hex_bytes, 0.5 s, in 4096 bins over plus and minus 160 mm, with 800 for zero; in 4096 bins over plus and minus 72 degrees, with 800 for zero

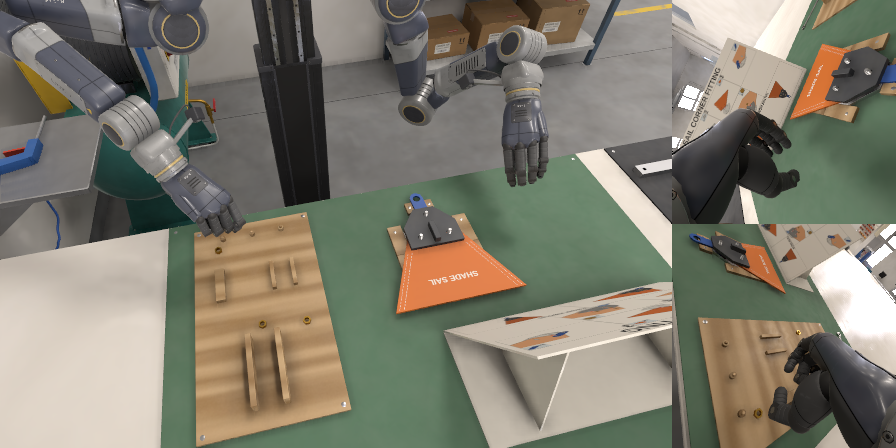R -230 618 489, 5 100 -5, 84 -6 -54, 11, tips 18 28 106, 18 66 107, 6 43 74, -10 40 66, -22 39 60. L 335 603 595, 25 93 -29, 33 20 92, 30, tips 15 -24 125, 21 -69 126, 4 -69 125, -12 -70 122, -27 -72 109. Base. Camera 699, -3 78 62, 100 3 0

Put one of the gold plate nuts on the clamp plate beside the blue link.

71E6BCA21852810858E097F27FF800800800800800800800800800800800800800800800800800800800B08800800800800800800800800800800800800800800800800800800
